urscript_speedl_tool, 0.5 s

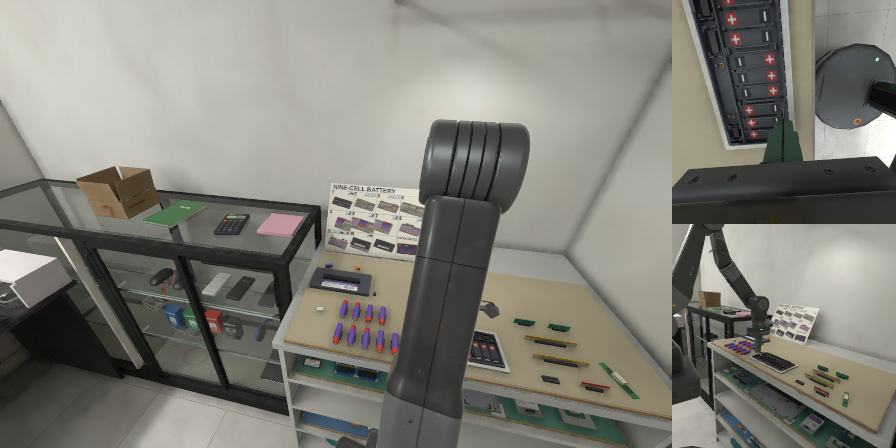R 282 629 461, 1 100 0, -21 0 -98, 0. Base. Camera 1552, 0 50 87, 100 0 0

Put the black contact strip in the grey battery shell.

speedl(in_tool([-0.018, 0.000, 0.027, 0.00, 0.00, 0.00]), a=5)
rq_move(255)
set_base([0.000, 0.000, 0.000])
